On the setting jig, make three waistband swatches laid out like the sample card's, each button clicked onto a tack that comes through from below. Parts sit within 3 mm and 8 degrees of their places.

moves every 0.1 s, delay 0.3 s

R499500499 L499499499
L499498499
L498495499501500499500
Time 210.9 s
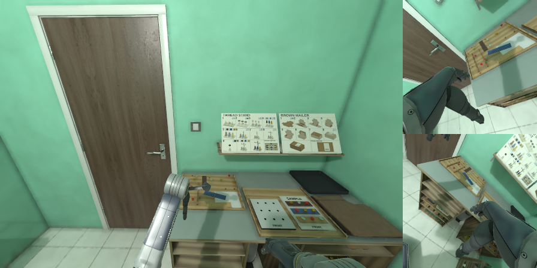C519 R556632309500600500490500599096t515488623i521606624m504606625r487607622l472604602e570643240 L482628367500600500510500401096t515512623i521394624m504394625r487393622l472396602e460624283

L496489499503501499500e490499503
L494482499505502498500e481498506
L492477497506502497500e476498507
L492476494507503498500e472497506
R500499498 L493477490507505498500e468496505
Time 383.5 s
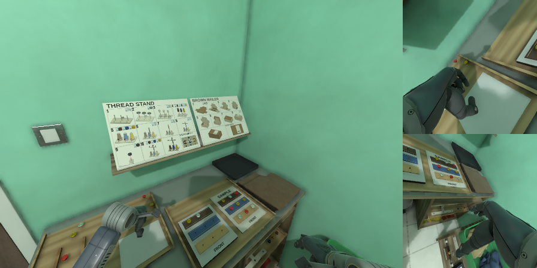C519 R582632312503600505521495598096t515488623i521606624m504606625r487607622l472604602e569643239 L434645352500600500518500402016t517475606i517432607m506456574r490460566l479461560e415632262

L449500483500492501500e494502485
L449499483499492501500e494500487
L450499483499491500500e493498489
L450500483500491500500e492498490
L450500483500492500500
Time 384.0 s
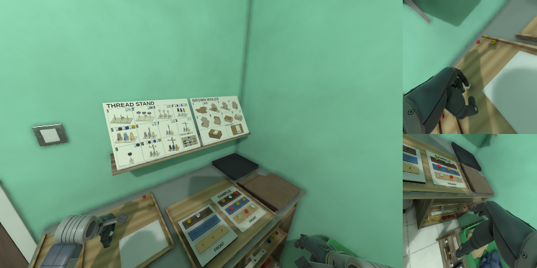C519 R582632313503600505521495598096t515488623i521606624m504606625r487607622l472604602e569643240 L406645343500600501534500406016t517475606i517432607m506456574r490460566l479461560e411634251

L451502483500492501500
L456506485500491501500
L470512489500492500500
L484516494500494500500
L494511497
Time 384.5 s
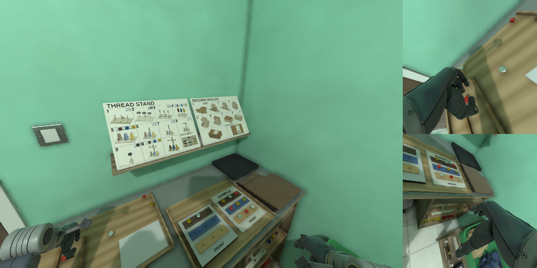C519 R582632313503600505521494598096t515488623i521606624m504606625r487607622l472604602e569643240 L377645334500600500549500413016t517475606i517432607m506456574r490460566l479461560e407633246

hold
L501499499
hold
hold
hold
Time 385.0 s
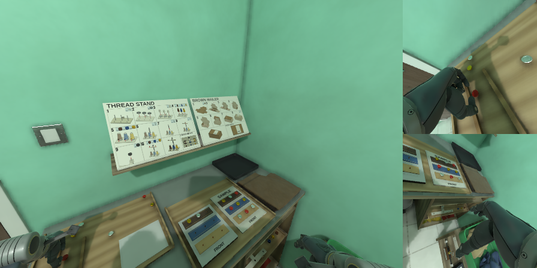C519 R582632313503600505521494598096t515488623i521606624m504606625r487607622l472604602e569643240 L368651330500600499556499417016t517475606i517432607m506456574r490460566l479461560e408634244

L501499500
L502499500
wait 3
L500506498
L501512497
L501513497
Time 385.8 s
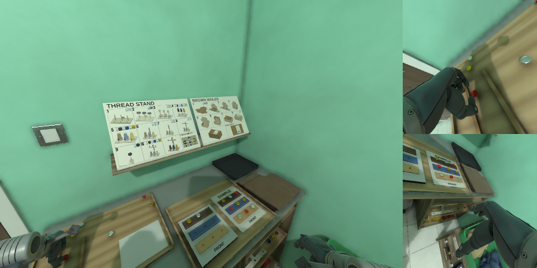C519 R582632313503600505521494598096t515488623i521606624m504606625r487607622l472604602e569643240 L369651331500600499556500417016t517475606i517432607m506456574r490460566l479461560e408634244

L501512498t501496500i500504500
L500508499t500495500i500505500
L500504499t500496500
Lt500497500i500505500
hold
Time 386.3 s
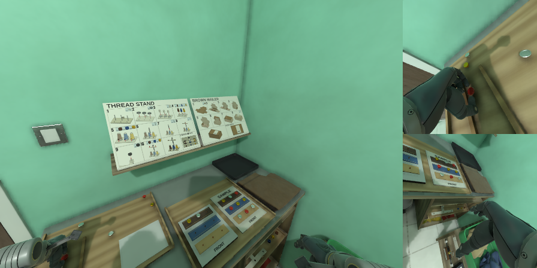C519 R582632313503600505521494598096t515488623i521606624m504606625r487607622l472604602e569643240 L369657330500600500556500417014t517474606i517432607m506456574r490460566l479461560e411636242

Lt500498500i500505500
Lt500498500i500505500
Lt500500499i500502499
Lt501498498i501504498m500500497r500500498l500500498
L501499499t501495497i501506497r500500497l501500497
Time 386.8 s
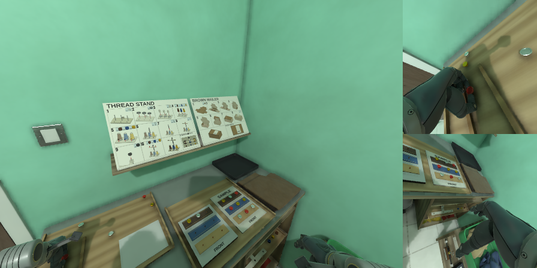C519 R582632313503600505521494598096t515488623i521606624m504606625r487607622l472604602e569644240 L368657330500600500556500417007t517469607i518438608m506456574r490460566l479461560e411636242

L502489500i501504498m500500497e494496500
L505478501501502500500t500499499i500502499m500500497r500500497l501499497e490494502
L517473505500505500500t500501500i500501500m500500497r500500497
L532473511500507500500m500500497l500500498
L543479515500508500500t500498500i501503499m500500497r499499498l500500498
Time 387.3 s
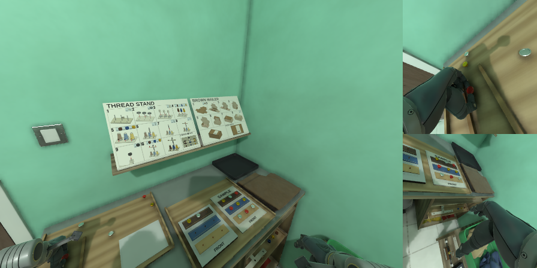C519 R582632313503600505521495598096t515488623i521606624m504606625r487607622l472604602e569644240 L369656330500600500556500417005t518468606i518440607m506456571r491460563l479461557e410635242

L549487517500508500500
L551494518500508500500l500499499
L552498518500508500500t500497499i500504499r500499499e504499512
L551499517500508500500e503498513
L551499517500508500500e505497516
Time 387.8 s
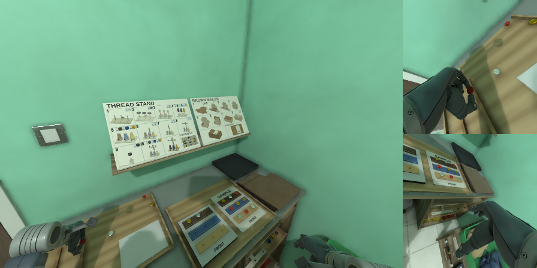C519 R582632313503600505521494598096t515488623i521606624m504606625r487607622l472604602e569643240 L387644337500600500545500411006t518468606i518439608m506456567r490459560l479460554e409633248

L551499518500508500500e506497518
L551499518501508499500e506496520
L551500518501507499500e506495522
L551499517500507500500e507493524
L551499517500508500500e509491525
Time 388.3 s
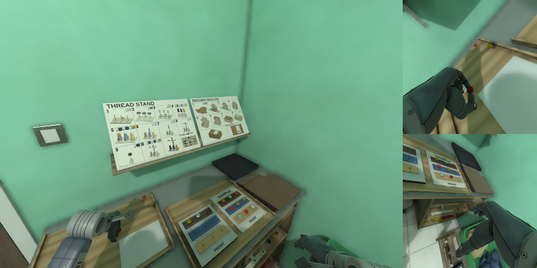C519 R582632313503600505521494598096t515488623i521606624m504606625r487607622l472604602e568644240 L416644347499600500531500405005t518468606i518440608m506456566r490459559l479459553e412632256

L551499518500508500500e511490525
L550500518501508500500e513489526
L551500517501508499500e515489526
L551499517500508499500i501504498
L550499518500508500500
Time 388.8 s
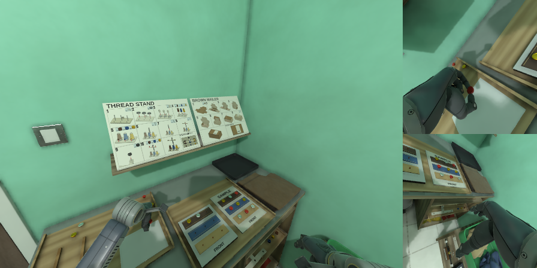C519 R582632312503600505521494598096t515488623i521606624m504606625r487607622l472604602e568644239 L445644357499600499517499401005t518468606i518440608m506456566r490459559l479459553e416628270

L550499517501508500500
L551499517501508499500t500496498m500499499r500499499l500500499
L551499517501508499500i501505498m500499498r500499498
L550499517501508500500t500495498i501506497m500499498l500499498e528479523
L548500517500508500500i501507497m500500498r500499498
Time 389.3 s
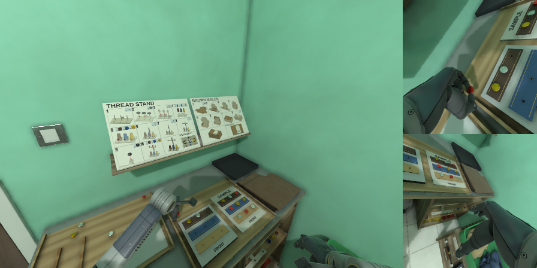C519 R582632312503600505521495598096t515488623i521606624m504606625r487607622l472604602e568644239 L473644367499600500501500400005t518468607i518440608m506456566r490459559l479459553e427621284

L544502516500508499500t501494497i501507496
L531508511501507499500m500500499
L517512506501505500500
L506509502501503500500
Lt500497498i501504498
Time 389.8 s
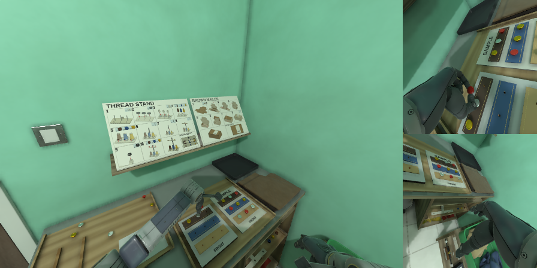C519 R582632312503600505521495598096t515488623i521606624m504606625r487607622l472604602e568644239 L499644376499600499487499401005t517468606i518440608m506455564r490457557l478458551e444610296

L499500499t500499500i500501501
Lt500499500i500501501
Lt499498502i500502502m500501511r500503510l501503509
Lt499497502i500503502
hold
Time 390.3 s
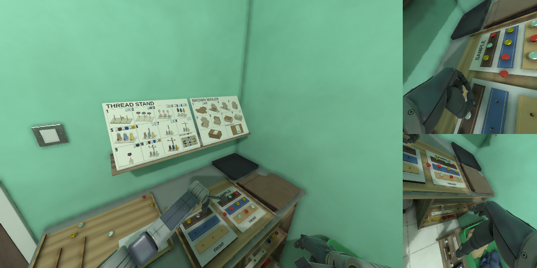C519 R582632312503600505521495598096t515488623i521606624m504606625r487607622l472604602e568644239 L506648379499600500480500402000t518464604i519445605m506455563r490457556l478458551e447609296

L502499499500498499500t500507501i499491501
L510499498500492497500t500511500i498487500m500500501
L520499496501486495500t500510500
L530499495501484494500
L537499494500485494500
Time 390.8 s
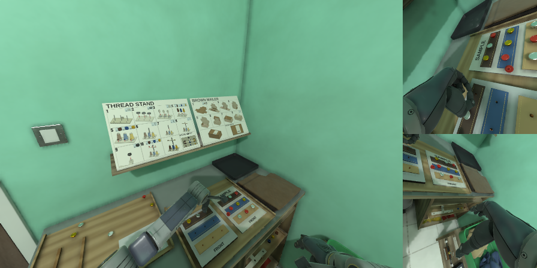C519 R582632312503600505521495598096t515488623i521606624m504606625r487607622l472604602e568644239 L507648379500600500482500402000t517462606i519445608m506456574r490460566l479461560e448609296

L539499494500485494500
L536501494501484494500
L527503495501484495500
L517505496500486495500
L507503498
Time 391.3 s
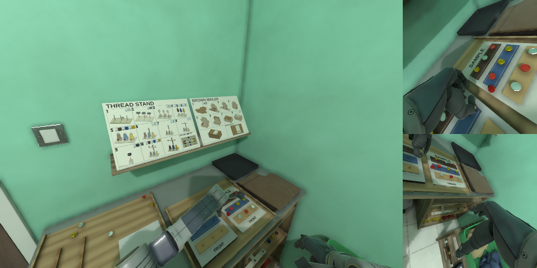C519 R582632312503600505521495598096t515488623i521606624m504606625r487607622l472604602e568644239 L522648377510600501507501400011t517472606i517434608m506457574r490460566l479461560e463606296

L501500499501498499500
hold
hold
hold
hold
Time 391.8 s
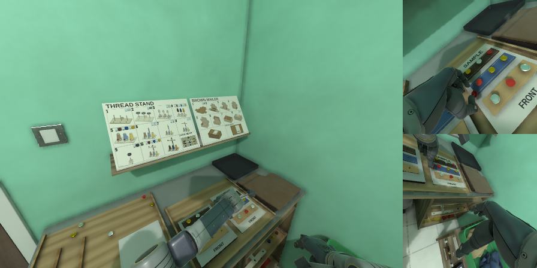C519 R582632312503600505521495598096t515488623i521606624m504606625r487607622l472604602e568644239 L533650376517598505529500404012t517472606i517434608m506457574r490460566l479461560e472602295

L498500498
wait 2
L498502498
L498506497
L498508497
L499507498
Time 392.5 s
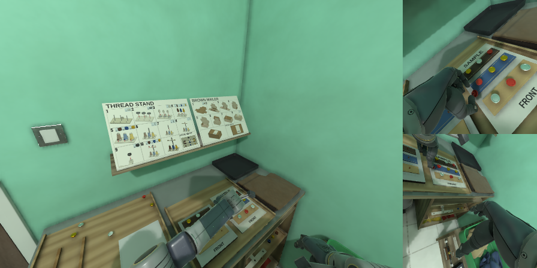C519 R582632312503600505521495598096t515488623i521606624m504606625r487607622l472604602e568644239 L533651376517598506529501404012t517472606i517434608m506457574r490460566l479461560e472603295

L499504499
L499502499
hold
hold
Lt500496500i501505500
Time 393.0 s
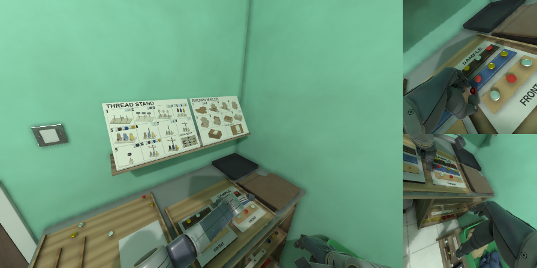C519 R582632312503600505521495598096t515488623i521606624m504606625r487607622l472604602e568644239 L533654375517598505529500404012t517472606i517434608m506457574r490460566l479461560e472604294

Lt500495500
Li501506500
Li500506500
Lt500499500i500506500
Lt500498500i501506500
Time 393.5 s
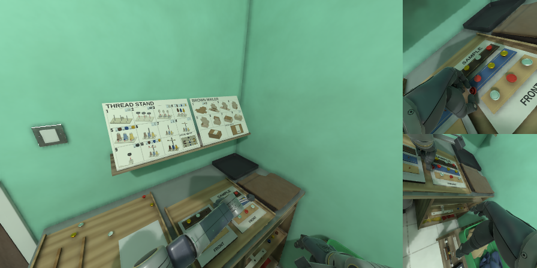C519 R582632312503600505521495598096t515488623i521606624m504606625r487607622l472604602e568644239 L532655375517598505529500404006t517468606i518438608m506457574r490460566l479461560e472604294

Lt500501500i500501499
Lt501499498i501503497m500500499r500500499l500500499
Lt501496497i501505496m500500497r500500497l500500497
Ll501500497
Lt500498500i500502500m500500497r500500497
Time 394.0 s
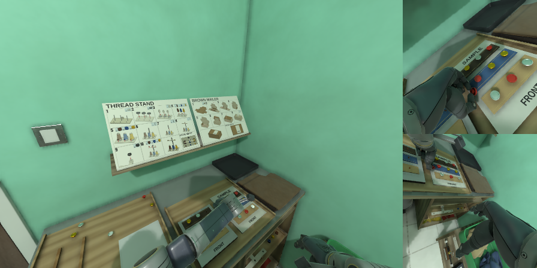C519 R582632312503600505521495598096t515488623i521606624m504606625r487607622l472604602e568644239 L532655375517598505529500404002t517467607i518444609m506457574r490460566l479461560e472604294

Lt500499502i500500502m500500503r500500502l500500502
Lt500497502i500501502
Lt499496501
Lt500496501
Lt500496500i499500500
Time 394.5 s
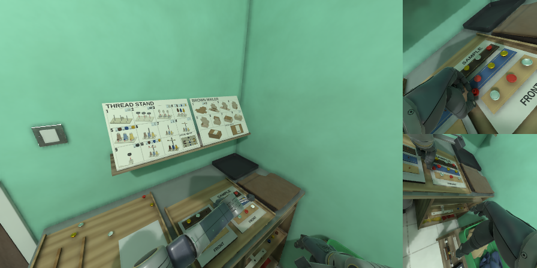C519 R582632312503600505521495598096t515488623i521606624m504606625r487607622l472604602e568644239 L532655375517598505529500404000t518464605i519448607m506457571r490460563l479461557e472604294

Lt500501500i500501500
Lt501498498i501504498m500500499l500500499
Lt501497498i501505497m500500498r500499499
Lt500500499i500499498
Lt500507501i499491500m499500500r499500500
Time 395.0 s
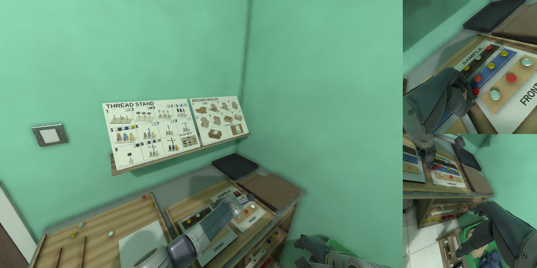C519 R582632312503600505521495598096t515488623i521606624m504606625r487607622l472604602e568644239 L532654375517598505529500404000t517461606i519448608m507457574r490460566l479461559e472604294

Lt500512502i498485501m500500502r500500501l500500501
Lt500511502i498487501
Lr500500501
Lt500502499
hold
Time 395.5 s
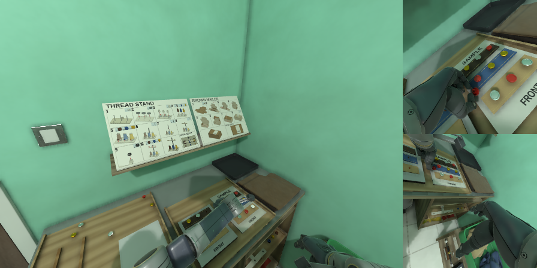C519 R582632312503600505521495598096t515488623i521606624m504606625r487607622l472604602e568644239 L532655375517598505529500404006t518469607i518438608m506457574r490460566l478461559e472604294

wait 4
L503499499502500493500
L506499498504500486500
L505499498505500484500
L505498498505500485500e482515496
L504499499503500490500
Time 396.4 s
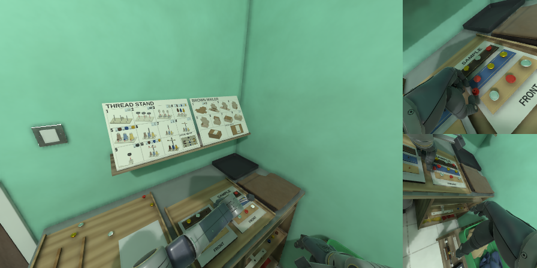C519 R582632312503600505521495598096t515488623i521606624m504606625r487607622l472604602e568644239 L533654375521598507529500404012t518472606i517433608m507457575r490460566l478461560e470606294

hold
L500499499
hold
hold
L499499499
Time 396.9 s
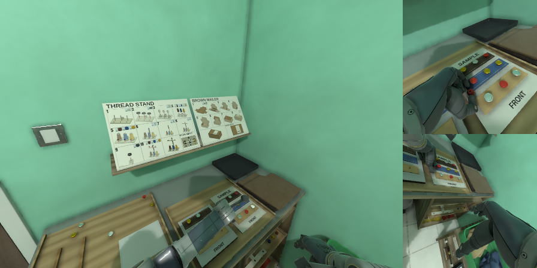C519 R582632312503600505521495598096t515488623i521606624m504606625r487607622l472604602e568644239 L537654375541591513529500404012t518472606i517433608m507457575r490460566l478461560e463613292

L500499499t500496500i501504500
Lt500495500i501505500
Li501505500
Li500505500
Lt499500500i500503500
Lt500501499i500502498m500500499r500500499
Lt501498498i501504497m500500497r500500497l501499498
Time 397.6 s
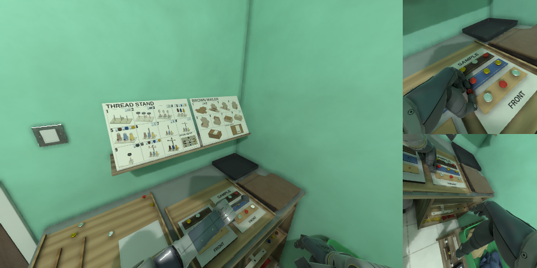C519 R582632312503600505521495598096t515488623i521606624m504606625r487607622l472604602e568644239 L537654375540591512529500404006t518468606i518438608m507457575r490460566l478461560e463612292

Lt501495497i501505497
Lm500500497r500500497l501499497
Lt500494497i501507497m500500497r500500497
Li501507497m500500497l500500498
Lm500500497r500500497l500500498
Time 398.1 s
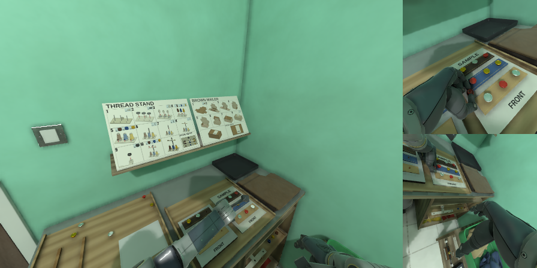C519 R582632312503600505521495598096t515488623i521606624m504606625r487607622l472604602e568644239 L537654375540591512529500404006t518469606i518439607m507457572r490460564l479460558e463612292

hold
Lm500500497r500499497l500499498
hold
L500497499m500500497r500499497l500499498
L500490499
L497483498500500501500
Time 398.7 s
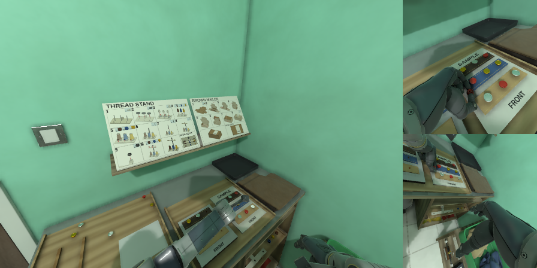C519 R582632312503600505521495598096t515488623i521606624m504606625r487607622l472604602e568644239 L537654375540591512529500404006t518468606i518439608m507457567r490459559l479460554e463612292

L487479496499502506500t499494497m500499498r500499499l500499498
L476479492499503512500
L467485489499504514500
L463493488498504515500
L461498488498504515500
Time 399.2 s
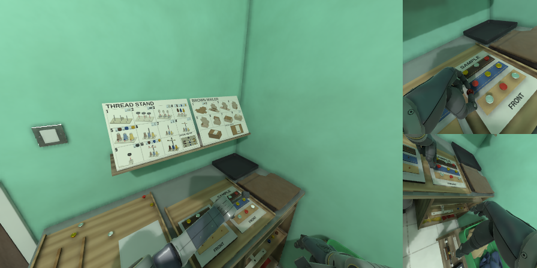C519 R582632312503600505521495598096t515488623i521606624m504606625r487607622l472604602e568644239 L535648375537592511528501404006t518468606i518439608m507456564r490458556l478459552e462611293

L460499488499504515500e478504500
L460500487499504515500e477503500
L461500487498504515500
L461500488498504515500
L461500488498503515500
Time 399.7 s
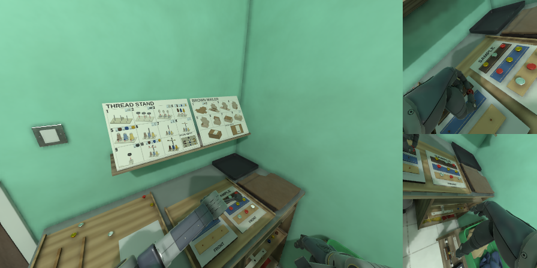C519 R582632312503600505520495598096t515488623i521606624m504606625r487607622l472604602e568644239 L514644369510599508520506402006t517468606i518439608m507456563r490458556l478458550e451614293

L461500488498503515500
L461500488499504515500
L461500487499504515500e477503494
L461500487498504515500e477501494
L461500488498503515500e478502493
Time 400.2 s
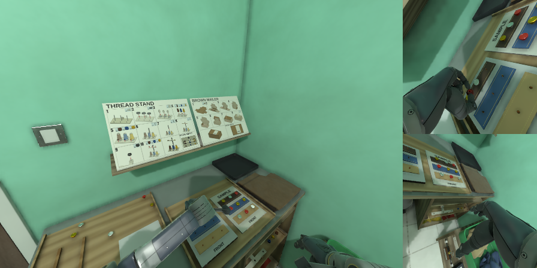C519 R582632312503600505521495598096t515488623i521606624m504606625r487607622l472604602e568644239 L493644363485599505512507401006t517468606i518439608m507456563r490458556l478458550e439616291

L461501488498503515500e478503491
L461501487498504515500e477503489
L461500488499504515500e477502487
L461501488499503515500e477502486
L461504487498503515500e477502485
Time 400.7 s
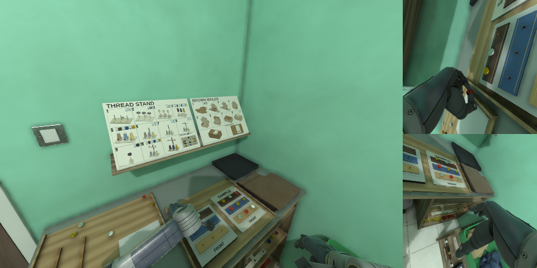C519 R582632312503600505521495598096t515488623i521606624m504606625r487607622l472604602e568643239 L468644356455589505501506400006t517468606i518439608m507456563r490458556l478458550e427618287

L462508487498504515500e477503483
L465512489499504514500e479503482
L476518493499503512500
L489521496499502509500
L497514498
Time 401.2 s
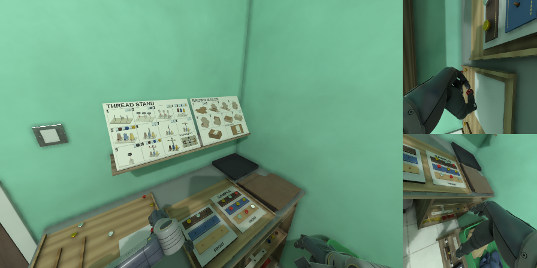C519 R582632312503600505521495598096t515488623i521606624m504606625r487607622l472604602e568644239 L446646349432573507492503400006t517468606i518439608m507456563r490458556l478458550e413620278

L499506499500500501500
L501502499
L502501499
L503501499
L503500498
